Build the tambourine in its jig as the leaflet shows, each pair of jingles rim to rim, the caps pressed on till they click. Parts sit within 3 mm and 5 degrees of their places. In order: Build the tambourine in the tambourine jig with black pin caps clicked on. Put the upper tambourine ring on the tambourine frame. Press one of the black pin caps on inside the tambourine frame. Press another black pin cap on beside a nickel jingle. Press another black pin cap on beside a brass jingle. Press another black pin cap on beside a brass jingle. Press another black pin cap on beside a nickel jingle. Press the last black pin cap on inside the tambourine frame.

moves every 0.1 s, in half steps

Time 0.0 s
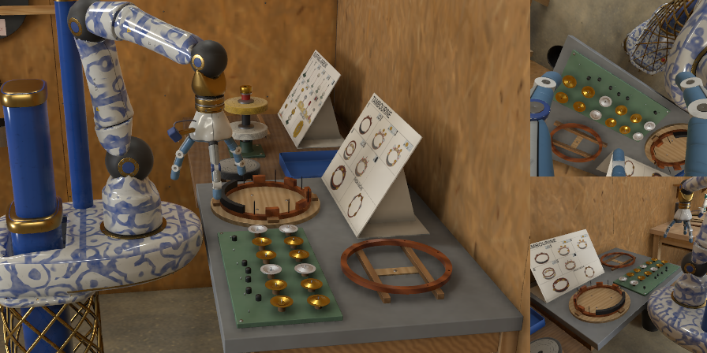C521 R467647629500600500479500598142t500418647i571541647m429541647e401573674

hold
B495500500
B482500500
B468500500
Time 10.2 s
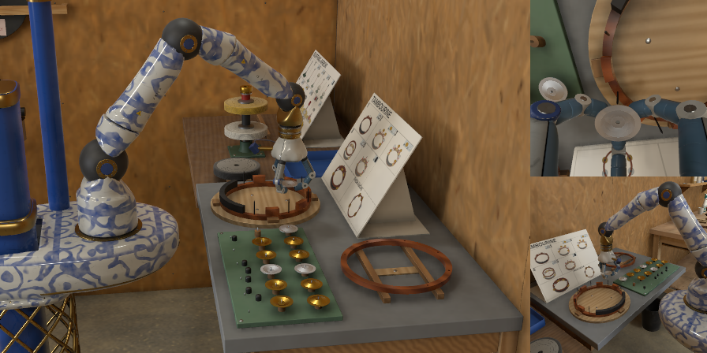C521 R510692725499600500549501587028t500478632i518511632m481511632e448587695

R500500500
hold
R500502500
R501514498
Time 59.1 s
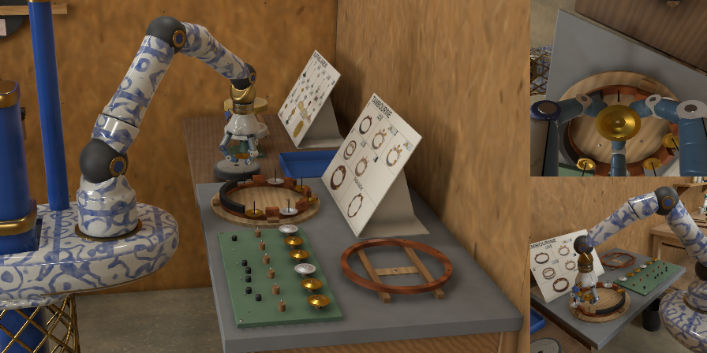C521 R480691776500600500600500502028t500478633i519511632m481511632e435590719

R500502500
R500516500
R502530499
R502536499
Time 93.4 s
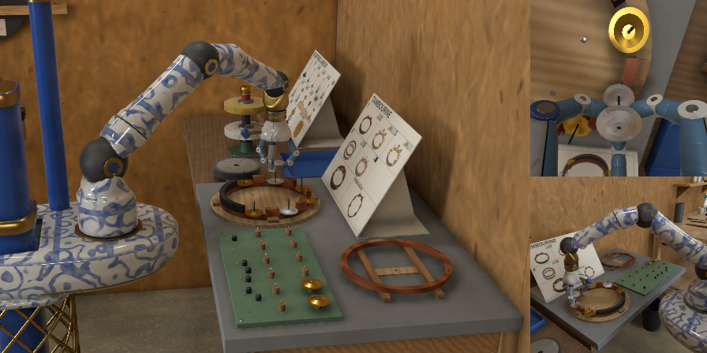C521 R502698779500600500524500597029t500477632i519512632m481511632e455605720

R500536500
R500526500
R499520498
R500516500
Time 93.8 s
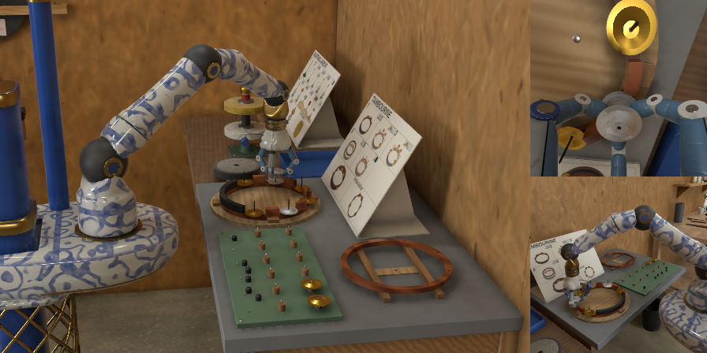C521 R502704779500600500524500597029t500477632i519512632m481511632e456607721

R500514500
R501512502m499500500
R501508502t500497501i502501501m497502501
R500504500t500492503i507504503m493504503
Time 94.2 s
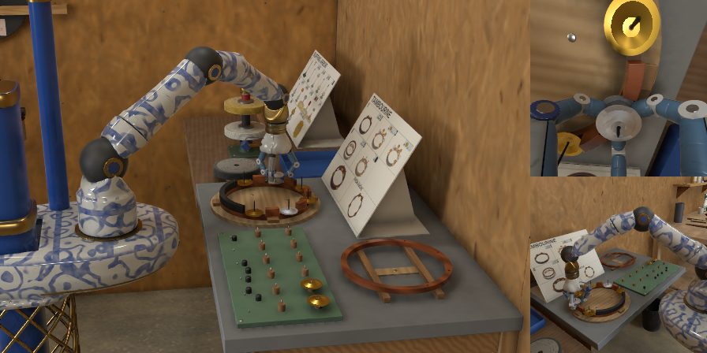C521 R502706779500600500524500597032t500475633i520512633m479512633e457608721

R500502500t500489503i510505503m490506503
R500502500
Rt500495501i506503502m494503502
Rt500499500i502502501m498501501
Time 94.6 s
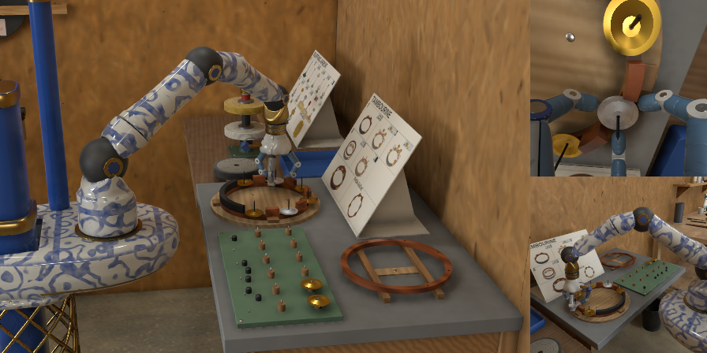C521 R502707779500600500524500597053t500466635i530517636m470517636e457609721

Ri501501500
hold
R500498500t500500501
R500490500
R500480500
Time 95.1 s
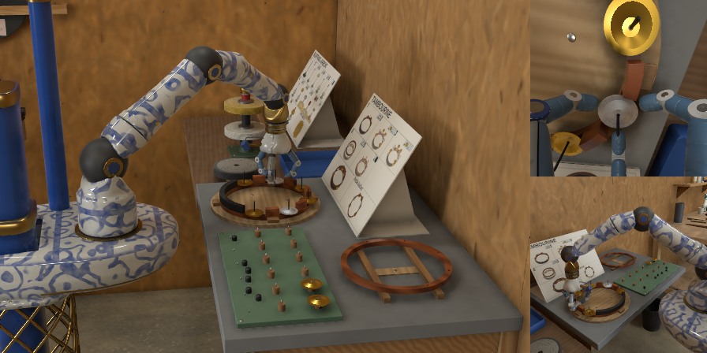C521 R502706779500600500524500597053t500466636i530517635m470517636e457608721

R499466498
R501454496
R502452485500502500500
R503456470
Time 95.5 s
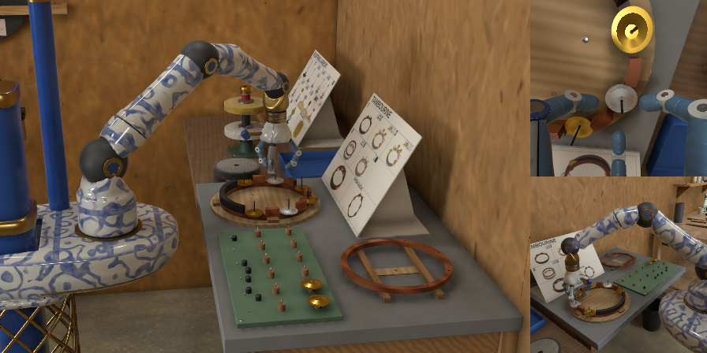C521 R503697777500600500524500597053t500466636i530518635m470517636e455604719

R507470441500504500500
R510482415498506501500
R511490398498506501500
R512492394500506500500
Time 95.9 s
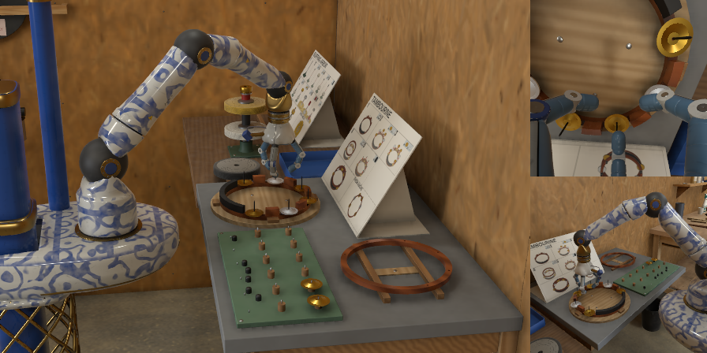C521 R505693759501600500528500596053t500466636i530518635m470517636e453596709

R513492392500506500500
R513494392499506502500
R512496390499506502500
R512496390498506501500
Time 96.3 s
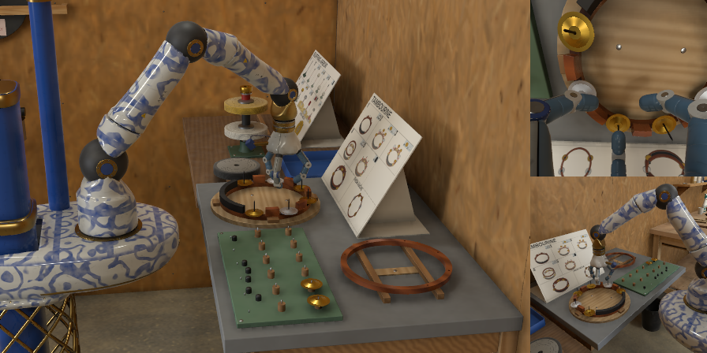C521 R507692736500600501532499595053t500466636i530518635m470517636e450589697

R511496392498506501500
R511498392498506501500
R512498390498506501500
R513498392500508500500
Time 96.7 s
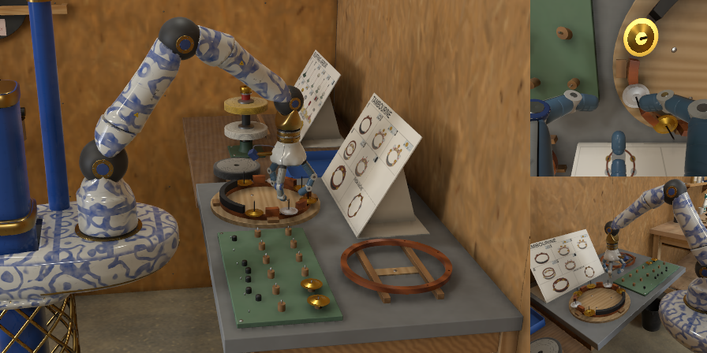C521 R510692716500600500536500593053t500466636i530518635m470517636e447585687

R513500392500508500500
R511500392498506501500
R513502392498506501500
R513504392498506501500
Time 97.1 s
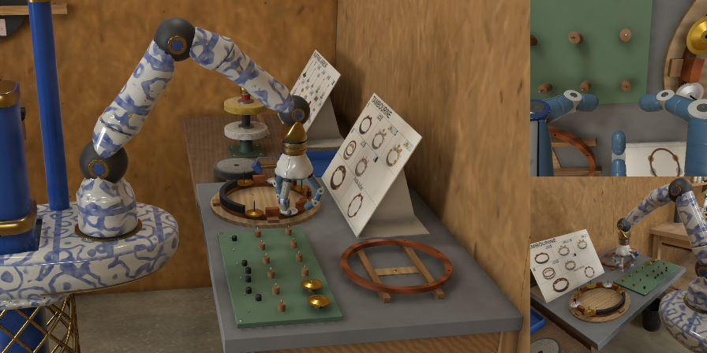C521 R513692691500600501541499591053t500466636i530518635m470517636e446584679

R513504392498506501500
R510502390498506501500
R511504392500508500500
R513504392500508500500
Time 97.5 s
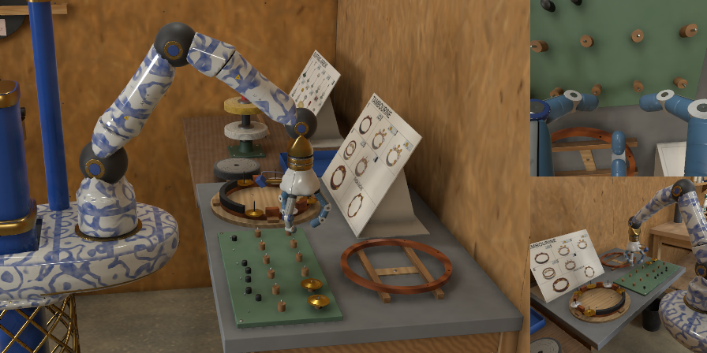C521 R515693668500600501545499589053t500466636i530518635m470517636e447585671

R511506392498506501500
R511508392498506501500
R513508392499506498500
R512508394499506498500
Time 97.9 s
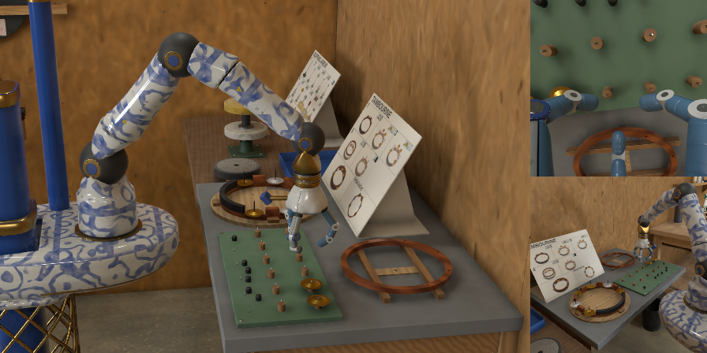C521 R518694645500600501549499587053t500466636i530518635m470517636e450589662

R510508397498506499500
R511508405498506501500
R509506426
R506504450499504498500
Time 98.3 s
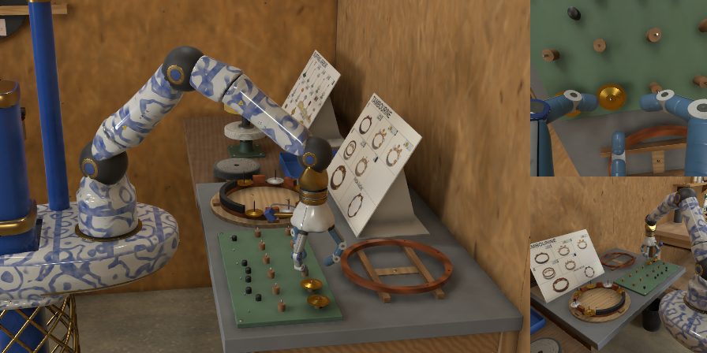C521 R520696627499600501552500585053t500466636i530518635m470517636e453594653

R501500477
hold
hold
hold
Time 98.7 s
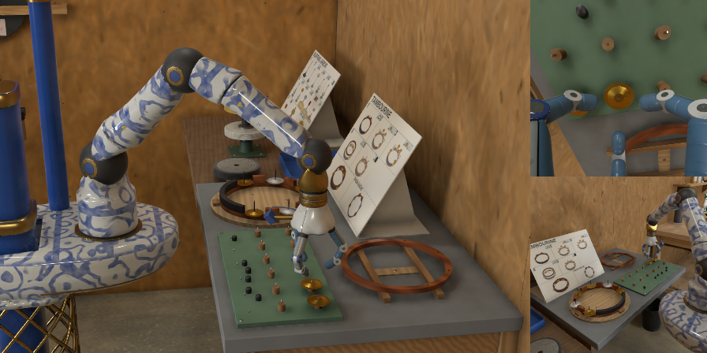C521 R520696625500600500553500585053t500466636i530518635m470517636e453595652

R501516502
R501532502
R501542502
R500544500
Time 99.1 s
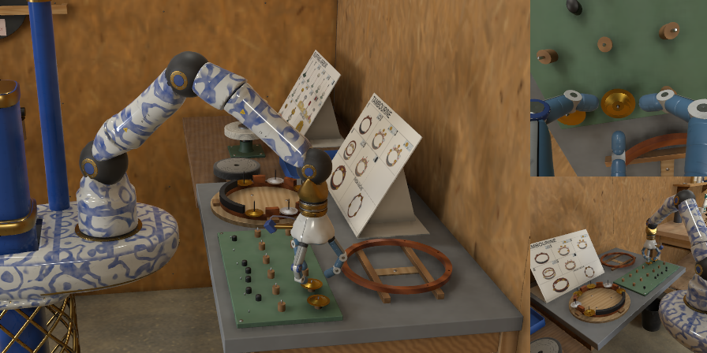C521 R520703626500600500553500585053t500466636i530518635m470517636e455597651

R500542500
R500536500
R500526500
R500516500t500502497i497498497m502499496
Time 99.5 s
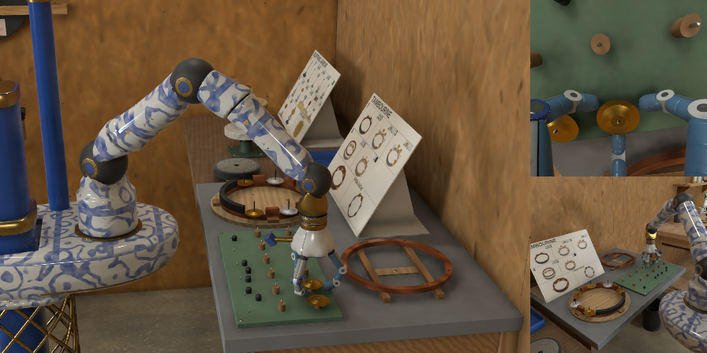C521 R520709626500600500553500585053t500466636i530517635m470517636e458600650

R500510500t500508496i492495497m507496496
R500508500t500503499i499499500m501500500
Rt500501499i497498498m503498499
Rt500497500i498499500
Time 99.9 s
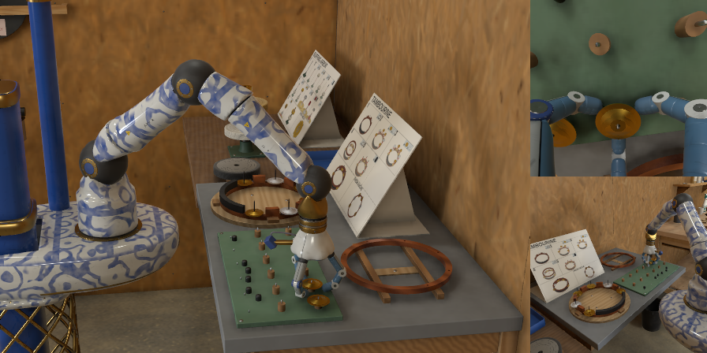C521 R521711626500600500553500585043t500471633i525515633m474515633e458601649

R500500500t500503499i495497499m505497499
Rt500502500i496498500
R500494500t500503500i497498500m504498500
R500488500t500501500i499500500m501500500
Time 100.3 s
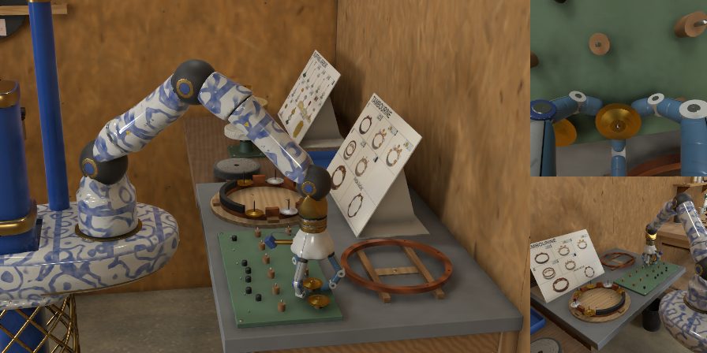C521 R521710626500600500553500585035t500472633i521512632m479512632e458601649

R500476500t500503499i497498499m503499499
R498464501t500502500i499500500m501499500
R499454502t500501500
R500448508t500503499i497498498m503498498
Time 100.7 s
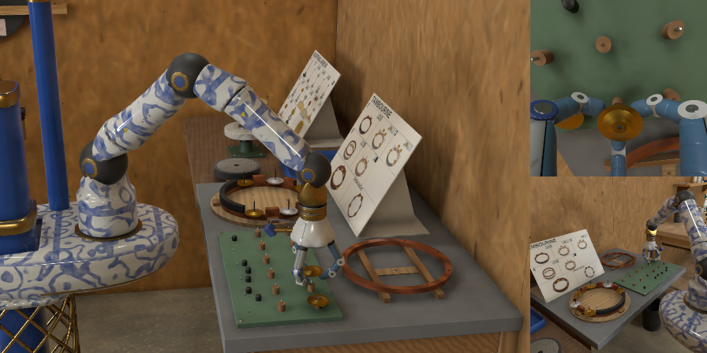C521 R520702626501600500553500585031t500474632i519512632m480511632e456597651

R500452527501502502500t500501500i500499500m501500500
R501460552501504502500t500502499i497498499m503498499
R502472581500508500500t500502499
R501482600500510500500
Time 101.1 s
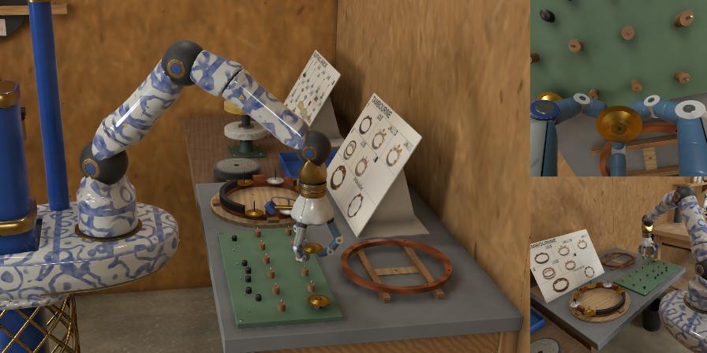C521 R521695639501600500556500583025t500477631i517510631m483510631e453592657

R500486609500510500500t500502500
R501486613501510502500t500501501i501501501m499501501
R501488615501512502500
R501490615502512499500i502501501m498501501
